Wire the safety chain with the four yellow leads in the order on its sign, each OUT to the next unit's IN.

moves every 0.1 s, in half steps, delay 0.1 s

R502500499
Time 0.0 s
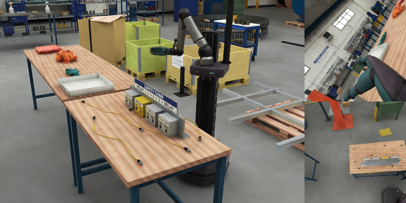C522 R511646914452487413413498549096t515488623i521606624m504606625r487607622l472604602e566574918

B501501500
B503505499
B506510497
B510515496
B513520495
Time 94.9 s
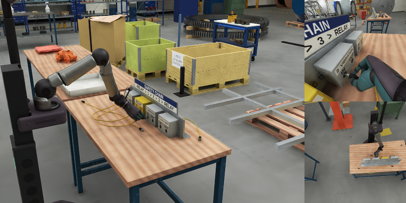C522 R484718729556576535553500415004t514531624i516556625m506545563r490543556l478542551e426607689

R499500503500508500500t505523492i505476489
R500500506500514500500t505524491i505475488
R505498513500514500500t505526490i505474488
R512498519
R520496522
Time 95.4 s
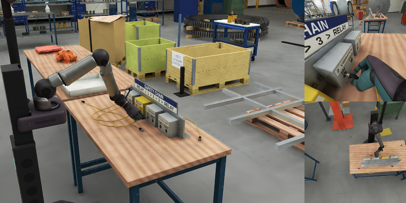C522 R485719729557576531548500412004t514531624i516556626m506545563r490543556l478542551e426608691

R523498523
R522496521
Rt505524491i506472486
hold
hold
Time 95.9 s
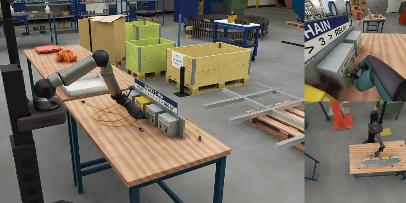C522 R486718731558576530546500411003t512533623i516557626m506545563r490543556l478542551e426609692

R513500514
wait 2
R508500508
R503500503
R498500496
R495500493
R495500493
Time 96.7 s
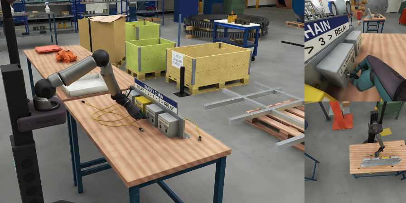C522 R486718731558576530547500412003t513532623i516556626m506545563r490543556l478542551e426609692

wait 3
Rt502518494i504480492
Rt500511497i502487495
hold
Rt501514496i503484494
Rt501518495i503482493
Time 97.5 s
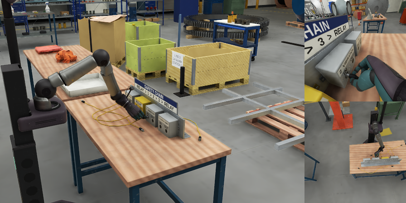C522 R486718730558576531547500412005t514531624i516556626m506545563r490543556l478542551e426609691

R497498497t501521493i504480491
Rt501516495i503483494
Rt500505498i501494498
Rt500498500i500501500
Rt500496500i500503500
Rt500495500i500505500
Rt500483500i499521499m500499505r500498504l501498503
Rt501485500i499522499m500499504r500499504l501497504
Rt500491500i499515499m500499507r500498507l500499504
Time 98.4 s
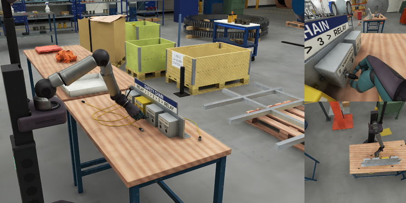C522 R485718730558576531547500412016t514523624i516564626m506544564r490542557l478542551e426608691

Rm500500506r500500504l500499502
Rt500501500m500500506r500500503l500500502
Rm500500504r500500502
Rr500500502l500500502
R498496496r500500502
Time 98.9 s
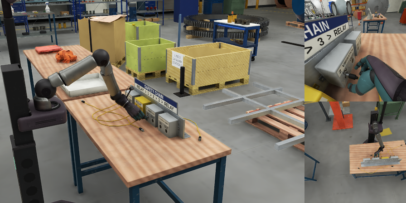C522 R486718730558576531547500412032t515515624i515579625m506543574r490541564l478540557e426608691

R491486493500504500500l501500502
R480472489500510500500r500499501
R464452481500520500500r500499501
R451438471500530500500l500499501
R449436467502538499500
R453446466502544499500
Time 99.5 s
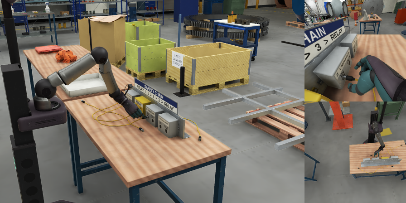C522 R482713728560576526540500408032t515515624i515579625m506543574r490540566l479539559e424604691

R467464468502548499500
R478482473500552500500
R487496475500554500500
R490504476499554498500
R492508477501552497500e517540515
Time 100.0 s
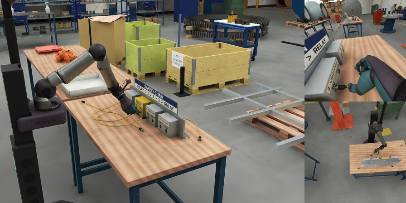C522 R476706721566575507510501401032t515515624i515579625m506543574r490540566l478539559e422601692

R494508476501552497500
R496508476502552499500
R498508475502552499500
R497510477502552499500
R499510477500552500500
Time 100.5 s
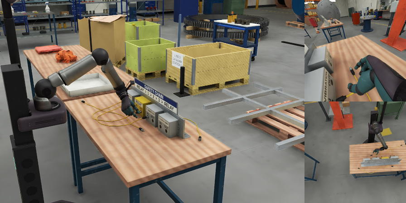C522 R475708716565574485476501403032t515515624i515579625m506543574r490540566l478539559e425608694

R497514477499552498500
R500518478499550498500
R499526483501542497500
R499530487502534499500
R499532492502524499500
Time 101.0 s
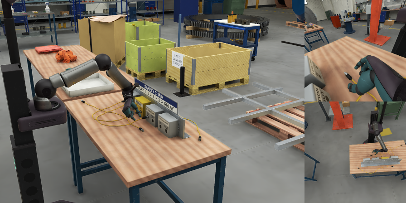C522 R474711712557574464445502416032t515515624i515579625m506543574r490540566l478539559e428617696

R500530494500518500500
R498524496
R501518497500506500500
R499512498
R499508498502502499500
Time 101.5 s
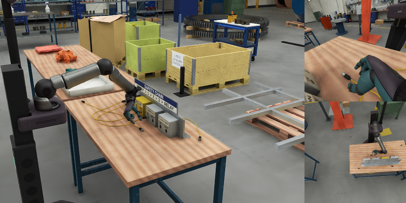C522 R474716711552574458436502423032t515515624i515579625m506543574r490540566l478539559e429624697

hold
hold
hold
hold
R506506489t500505500i500495500
R516516480500502500500
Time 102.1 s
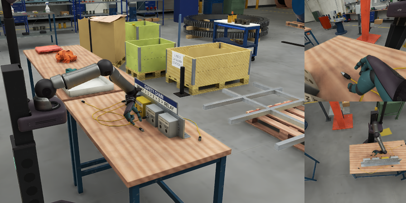C522 R474717711552574458435503424031t515515624i515579625m506543574r490540566l478539559e429625697

R526528469t500505500i500495500
R530538463t500504500i500496500
R527542467t500503500i500496500
R519540473t500503500i500496500
R511528485t500504500i500496500
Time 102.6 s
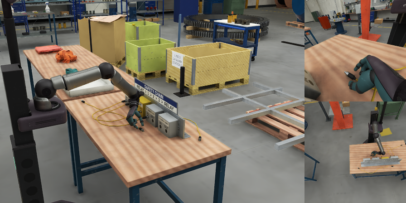C522 R479723706552574457434502425021t515522624i515572625m507543574r490540566l478539559e431629696

R505516491i500496500
Rt500504500i500496500
Rt500504500i500496500
Rt500504500i500496500
Rt500504500i500495500
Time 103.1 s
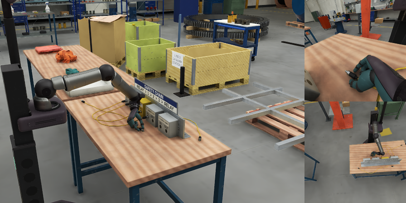C522 R480726704552574457434502425013t515527624i515567625m507543574r490540566l478539559e432632695

Rt500504500i500495500
Rt500504500i500495500
Rt500504500i500494500
Rt500504500i500494500
Rt500500499i500497499
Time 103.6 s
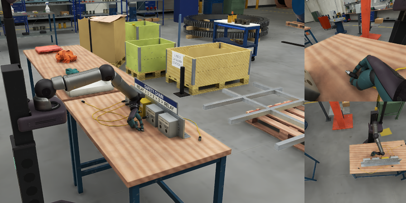C522 R480726704552574457434502425006t515532624i516562626m507543574r490540566l478539559e432632695

Rt500507498i501491497m500500499r500500499l501500499
Rt501515495i502484494m500500497r500500497l501500497
Rt502520493i503480492
Rm500500497r500500497l501500497
Rm500500497r500500497l501501497
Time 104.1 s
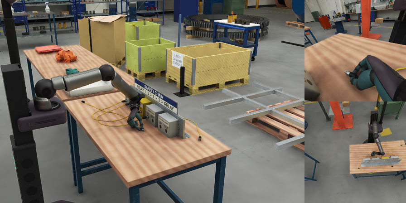C522 R480726704552574457434502425003t515534624i516560625m507544571r490540563l479539557e432632695

R498498496m500500497r500500497
R503492486m500500497r500500497l500500498
R508484468m500500497r500500497l500500498
R516470441t502515495i503484494m500500497
R521458417t501509498i502490497m500500497r500501498l500501498
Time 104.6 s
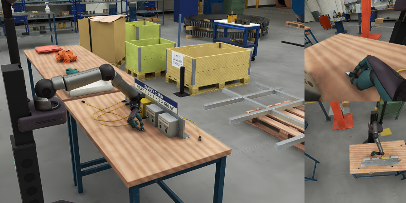C522 R481725702552574457434502425003t515534624i516560625m507544567r490540559l479540553e432631694

R529452399499502498500t501507498i501492497m500500497
R533450388499504498500t501508498r500501499l500501499
R538456384500506496500m500501498r499501499l500501499
R543460382500508494500
R544466379501510491500
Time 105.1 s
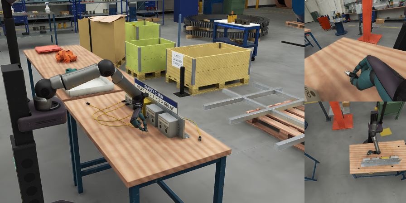C522 R487717683552573456433503426004t515533624i516560625m507545563r490541557l478541551e433621683

R546468378500512489500i501492498r500502499l500501500
R546468378499512487500
R547468380499510487500
R547464380498510486500
R545462381498510486500
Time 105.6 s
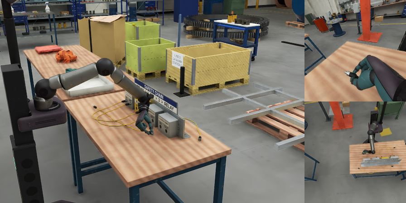C522 R496711660554569452428508431004t515534624i515560626m507545563r490543556l478542551e434616671

R544454384497510484500
R544450384497508484500
R541444387497508484500
R540438390497506484500
R538430395495504483500
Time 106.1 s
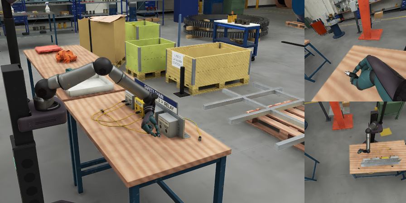C522 R505702638558563448426515435004t514534624i515560626m507545563r490543556l478542551e433613660

R535422398494504481500
R531414404494502481500
R528406412492500482500
R524400418492498482500
R521394426490498482500t503508498
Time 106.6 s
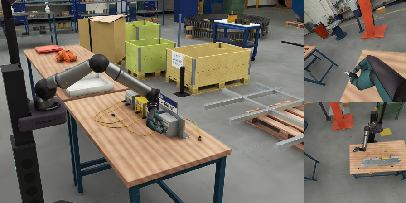C522 R512687620564554445426521436004t514534624i515560626m507545563r490543556l478542551e429606653

R516386435490496482500
R513382443490494482500
R509378450489492485500
R505374456489492485500
R502372464489492485500
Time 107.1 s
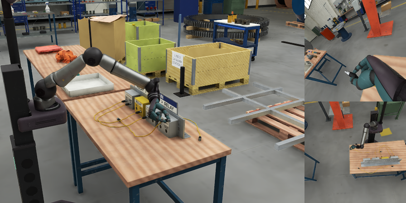C522 R516665608571543444431525432004t516534624i515560626m507545563r490543556l478542551e423597649

R497370473489490483500
R494370481487490484500
R492368486487488484500
R490366491487488486500
R489366494487488486500
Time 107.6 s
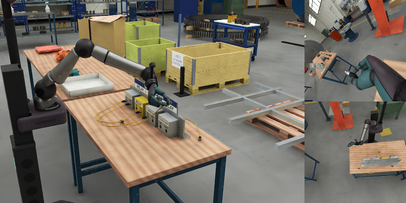C522 R516640603578532446438526425004t516534624i515560626m507545563r490543556l478542551e413586648

R488366497487488486500t501509497i502490497
R487368499487488484500t501511496i502488496
R487368501487488484500t501509497i502490497
R487368501487488484500t501507498i501491497
R487368501487490484500
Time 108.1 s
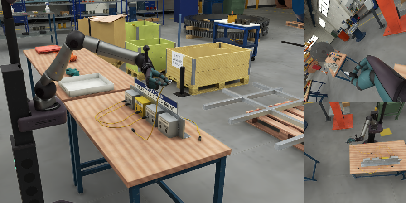C522 R515615603585519451447525419004t515534624i516560626m507545563r490543556l478542551e403576650

R487368499488490481500
R487370499488490481500t501508498
R487372499488490481500
R487378501489492483500
R489386500487492484500
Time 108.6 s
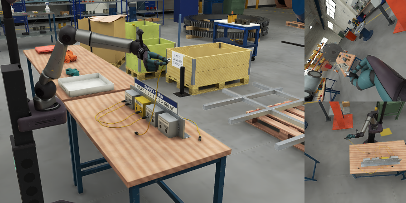C522 R513590603589506456455523414004t515533624i516560625m507545563r490543556l478542551e394570651

R489394500487492484500
R489396500489494483500
R488398498489494485500
R489400500489494485500
R491412499490494487500
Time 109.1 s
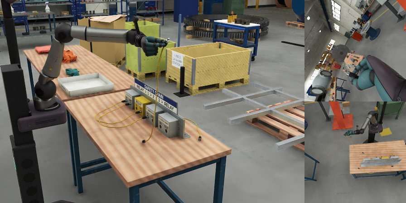C522 R512570603591493460462521410004t515533624i516560625m507545563r490543556l478542551e389567653

R491428499491496489500
R493452499
hold
R496488500
hold
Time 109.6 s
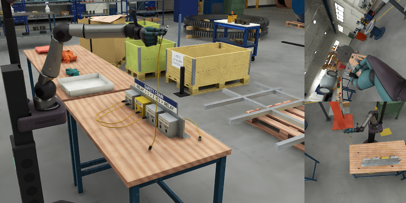C522 R511559603591487462465519408004t515533624i516560625m507545563r490543556l478542551e387566653

hold
hold
hold
hold
hold
R494500502
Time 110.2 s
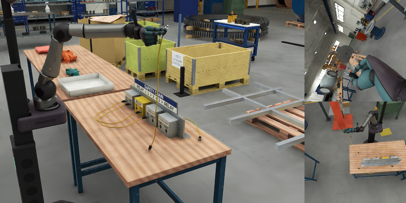C522 R511558603591486462465519408004t515533624i516560625m507545563r490543556l478542551e387566653

hold
hold
R496498500
hold
hold
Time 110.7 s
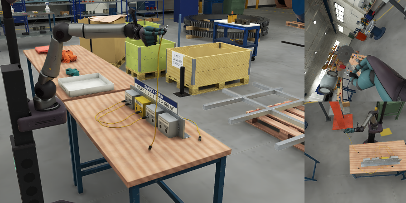C522 R511558604591486462465519408004t515533624i516560625m507545563r490543556l478542551e386566653

hold
R488498514498498501500
R476498532495496504500
R457496562488490507500
R440496588482486510500
R427498609481482510500
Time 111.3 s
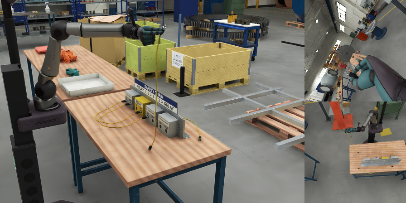C522 R508558609593487465467515407004t515533624i516560625m507545563r490543556l478542551e383564654

R419504621479480511500t503510497
R416512625479478511500t503512497i502489497
R417520626479474511500t503514496i502487496
R419530626481472510500t502515495i502485495
R422540624481470512500t502516494i503482493
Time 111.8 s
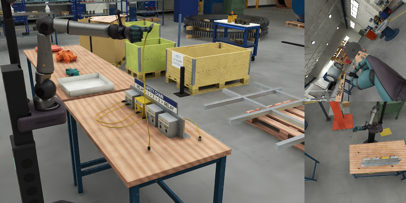C522 R493560632597490480480500402003t516535624i516560626m507545563r490543556l478542551e364559661

R424554619481470512500t502518493i503480492
R429564615482470514500
R433578609483470516500
R440588604484470518500
R447600596484470520500
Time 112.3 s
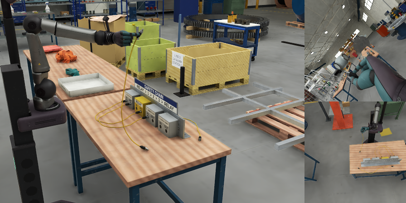C522 R480572656600498500500487401002t515535624i515560625m507545562r490543556l478542551e347558664

R456610590485470521500
R463618581484470524500
R468626574485472526500t502514495i503483494
R474630567483472527500t502508498i502489497
R479634563484474529500t501506498i501491497
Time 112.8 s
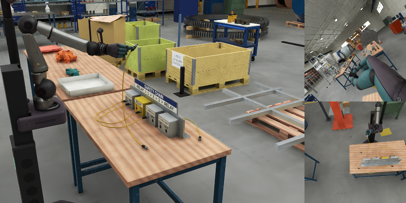C522 R472594673597513518521478405003t515535624i516560626m507545562r490543556l478542551e340559664

R483638557482476529500t501507498
R487638556483478531500
R490640552483478531500i501492498
R490640552483478531500
R491642551481478532500
